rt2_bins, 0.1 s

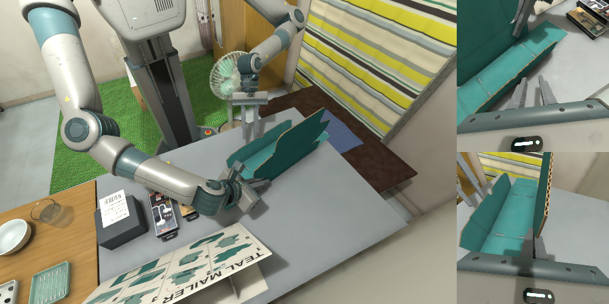R 695 25 41, -3 79 -61, 100 1 -3, 2. L 514 109 57, 48 -36 -80, -60 -80 0, 31. Base. Camera 916 -241 661, -51 31 -80, 58 81 -6

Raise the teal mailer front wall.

0 128 128 128 128 128 128 255 123 138 127 134 136 136 163 128 128 128
